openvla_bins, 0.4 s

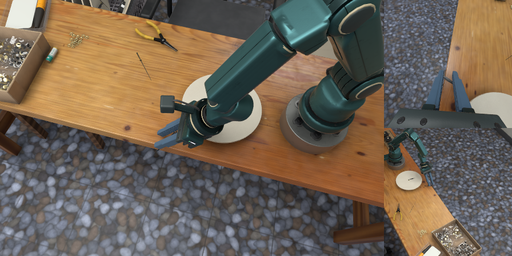R -70 24 599, -60 27 75, 16 -88 44, 20. Camera 1293, 4 -46 -89

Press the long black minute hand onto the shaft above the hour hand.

127 130 127 124 103 77 64
